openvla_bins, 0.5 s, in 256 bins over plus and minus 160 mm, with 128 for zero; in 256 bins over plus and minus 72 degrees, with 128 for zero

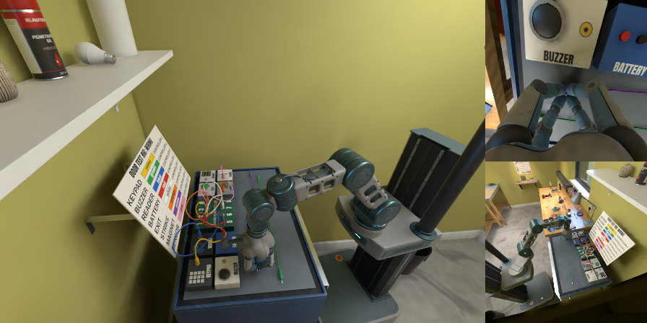R 43 335 729, 1 84 55, 52 -47 71, 6, tips 0 -13 157, 13 0 156, 0 13 157, -13 0 157. Base. Camera 1676, -1 -83 -55

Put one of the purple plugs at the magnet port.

128 127 127 128 128 128 0 128 132 126 124 128 124 128 123 124 133 128 124 128 128 128
